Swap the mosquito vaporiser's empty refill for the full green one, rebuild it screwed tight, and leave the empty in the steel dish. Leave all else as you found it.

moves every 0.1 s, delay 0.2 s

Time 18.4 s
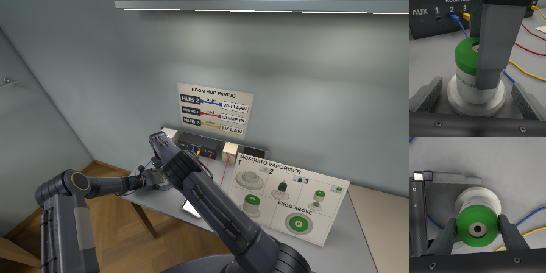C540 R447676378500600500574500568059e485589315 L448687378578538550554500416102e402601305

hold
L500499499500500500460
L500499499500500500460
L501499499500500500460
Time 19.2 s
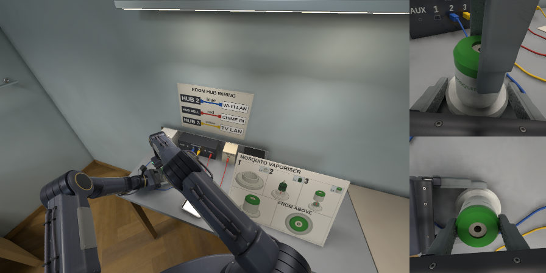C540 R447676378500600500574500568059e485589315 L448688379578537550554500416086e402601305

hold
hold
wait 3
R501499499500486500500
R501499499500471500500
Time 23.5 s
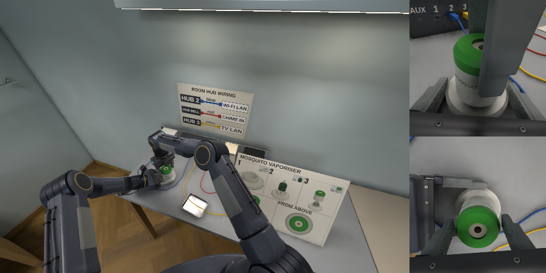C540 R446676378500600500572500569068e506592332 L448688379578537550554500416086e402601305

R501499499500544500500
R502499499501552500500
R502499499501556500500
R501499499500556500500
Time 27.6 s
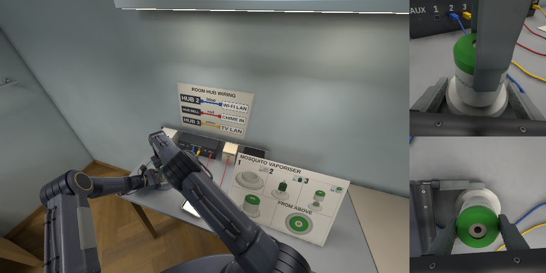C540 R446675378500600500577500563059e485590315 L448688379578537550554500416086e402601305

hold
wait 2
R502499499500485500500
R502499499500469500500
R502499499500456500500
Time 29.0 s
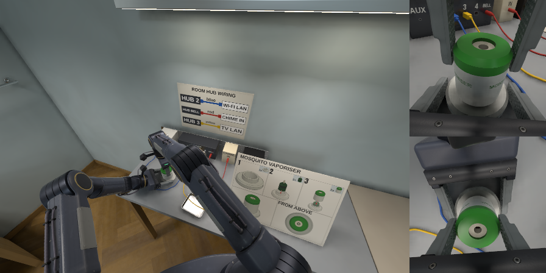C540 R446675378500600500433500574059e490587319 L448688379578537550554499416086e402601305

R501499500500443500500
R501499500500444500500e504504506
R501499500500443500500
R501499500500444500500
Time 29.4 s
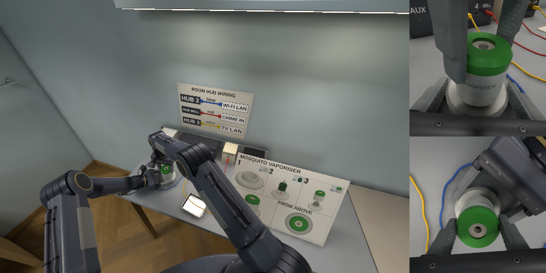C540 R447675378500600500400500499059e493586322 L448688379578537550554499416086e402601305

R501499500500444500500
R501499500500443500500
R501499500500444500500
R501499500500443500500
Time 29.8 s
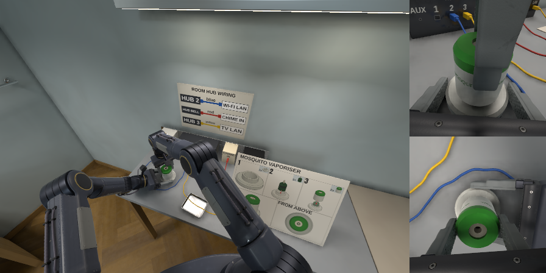C540 R447675378500600500432500426059e496587324 L448688379578537550554499416086e402601305

R500499500500444500500
R500499500500444500500
R500499499500442500500
R500498499500443501500
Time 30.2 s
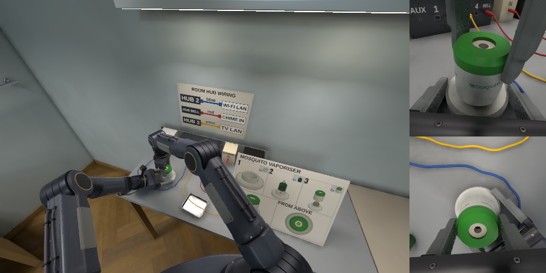C540 R447675378501600500509500400059e499588326 L448688379578537550554499416086e402601305

R500498499500443501500
R500498499500443501500
R501497499500444500500
R501497499500442500500
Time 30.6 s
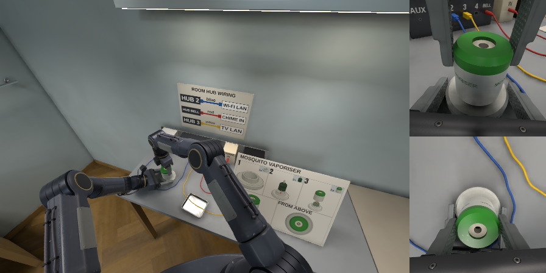C540 R447675378500600500586500448059e502589328 L448688379578537550554500416086e402601305

R501497499500443500500
R501497499500443500500
R501497499499445500500
R501496499499451500500
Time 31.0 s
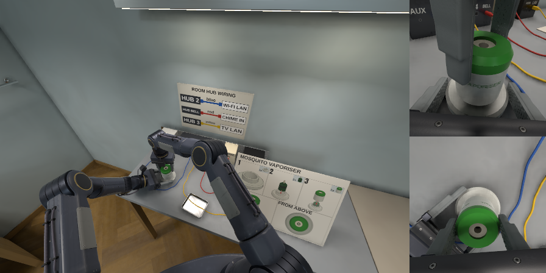C540 R447675378500600500598500518059e504590330 L448687379578537550554500416086e402601305

R501496499500461500500
R501497498500478500500
hold
R502499499500499500500
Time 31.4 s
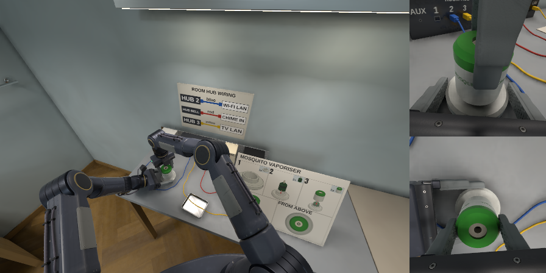C540 R446674378500600500574500567059e506591332 L448688379578537550554500416086e402601305

hold
R501498499
R501489499
R501478499 L501499500500500500515
R501463499500502500500
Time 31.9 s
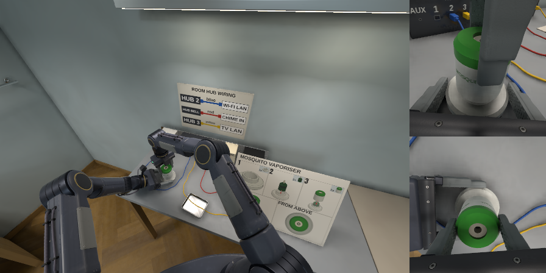C540 R447673378500600500573500568059e506590331 L448688379578537550554500416086e402601305

R503453501500503501500
R511452509503506502500
R521458517507508503500
R530470526510510505500
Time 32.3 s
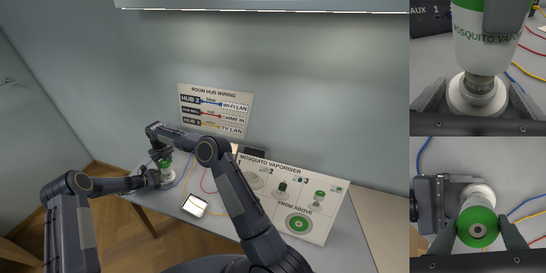C540 R447657379499600501575500566059e509582329 L448688379578537550554499416101e403601305

R537479532512511506500 L501498499500500501500
R540483536513511508500 L501495499498499504500
R539483535513511508500 L501491499495499507500
R539483534513511509500 L501489498492498510500
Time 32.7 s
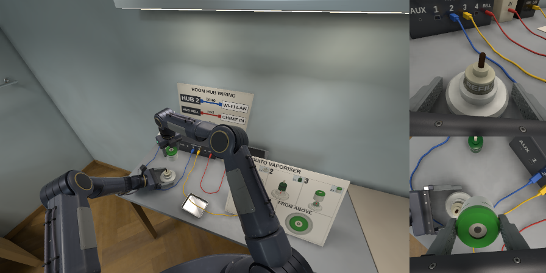C540 R460646391493598517585497553059e523571328 L448687379578538550554500416101e403599305

R538484534512511509500 L500488499490497513500
R531486527510509508500 L501489499489497515500
R522490518507506505500 L500492499489497515461
R511495509 L499496498489497515500
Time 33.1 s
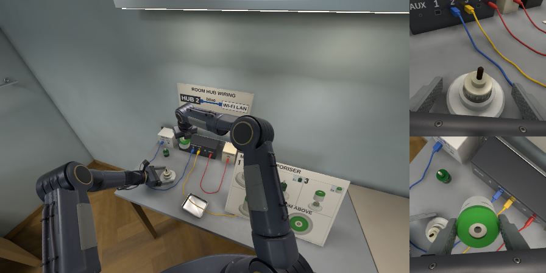C540 R475639406485592535592500539059e535565327 L448683379569556547557498418101e411585305

R504498503501501501500 L498498498489496515500
L499498498489496516500
R500499498501500500500 L499497498490496515500
L499498499493497512500
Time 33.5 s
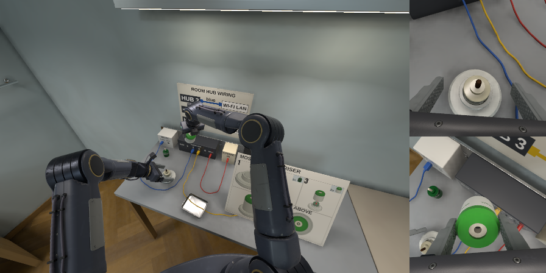C540 R479637410483590540593502536059e537564327 L448682378552576539562498421084e427576306

L499499499495497508500
L499499499497498504500
L500499499499500502500
hold
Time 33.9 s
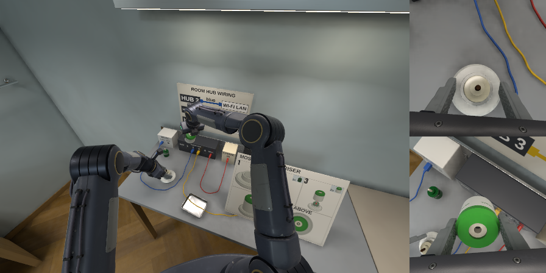C540 R479637409483590541593502536059e537564326 L447681378538586533565500424062e438573307

hold
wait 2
L500500498
R501499499
hold
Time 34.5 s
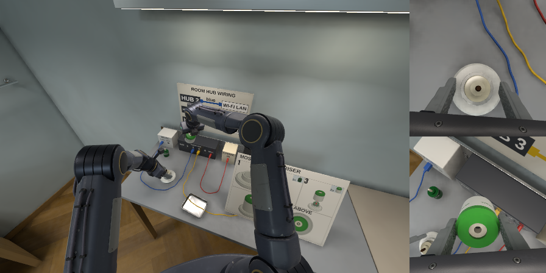C540 R479637409483590541593502536059e537564326 L447681378537587532565500424062e438573307

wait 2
L500499499500500500460
L500499499500500500460
L500499499500500500460
hold
L500499499500500500460
L500499499500500500460
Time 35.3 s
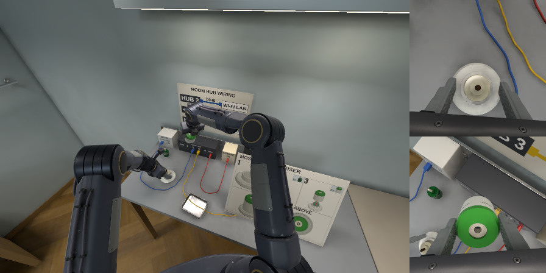C540 R479637409483590541593502536059e537564326 L447681378537587532565500424051e438573307

L500499499501500500490
L500499499501500500490
L500499499500500500490
hold
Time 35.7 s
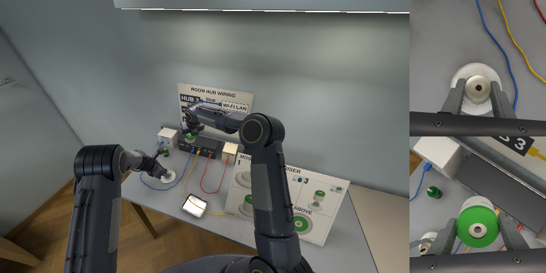C540 R479637409483590541593502536059e537564326 L447681378537587533565500424035e438573306

hold
hold
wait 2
L500491499
L500482498
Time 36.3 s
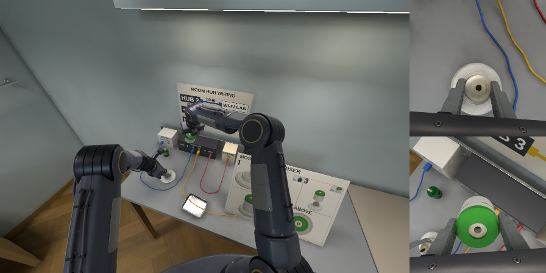C540 R479637409483590541593502536059e537564326 L447681378537587532565500424035e438573307

L502469496500501500500
L507464491500502500500
L518472478500507501500
L529488463499511501500e511479484
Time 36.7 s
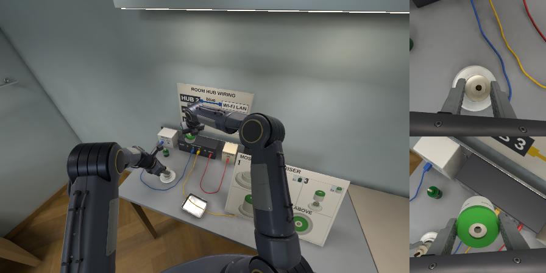C540 R479637409483590540593502536059e537564326 L448670377538587532564500423035e440566302

L536497456499513500500
L537499455499514500500
L537499454499514500500
L537499454500514500500
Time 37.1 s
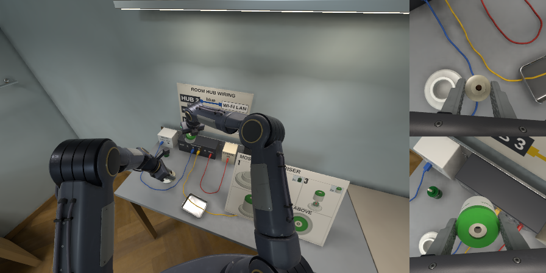C540 R479638409483590540593502536059e537564326 L462668360542587524550500413035e443557294

L537499454500514500500
L535500456500513499500
L533506459500513499500
L529513463500511499500
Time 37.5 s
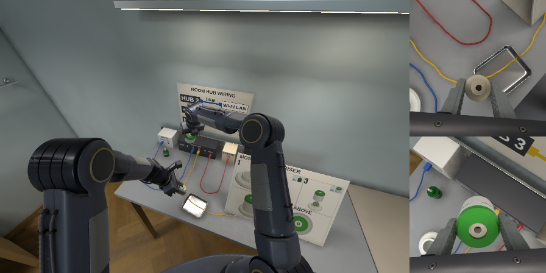C540 R479638409483590541593502536059e537564327 L477667342546587516532500405035e445551288

L519519476500507499500
L507520490
L501513497
L499504499500500500500
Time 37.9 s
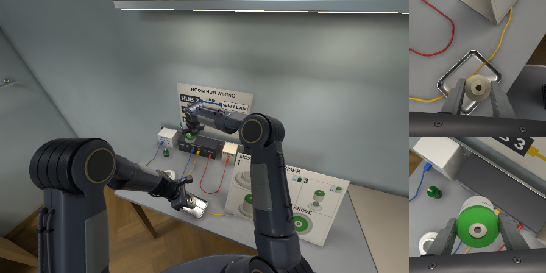C540 R479638410483590541593502536059e537564327 L486675332548587510521500402035e444554292

hold
hold
L500506501
L500514502
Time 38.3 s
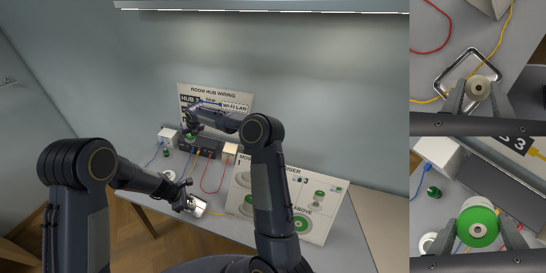C540 R479638409483590541593502536059e537564327 L486676331548587510521500402035e443555293

L500516502
L500513501500500500522
L500507500
hold
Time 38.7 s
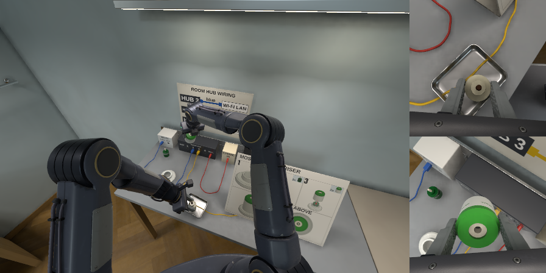C540 R479638409483590541593502536059e537564327 L486682332549587510521500402035e442560297

hold
hold
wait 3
L500487499
L500473500
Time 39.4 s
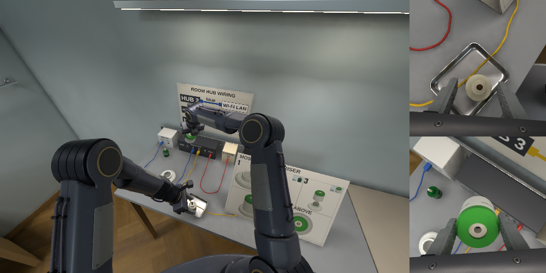C540 R479638409483590541593502536059e537564327 L486682333548587510521500402057e442560298

L497460504500498500500
L493456511500495501506
L484469525500489502500
L477488538499484503500e515501500
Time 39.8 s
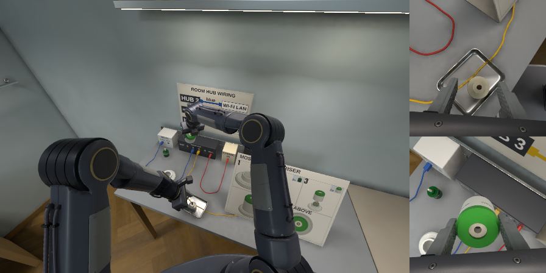C540 R479638409483590540593502536059e537564327 L485670334548587511523500403057e446550287

L472499546499481503500
L473500546500481503500
L472500544500481502500
L472500544501481502500
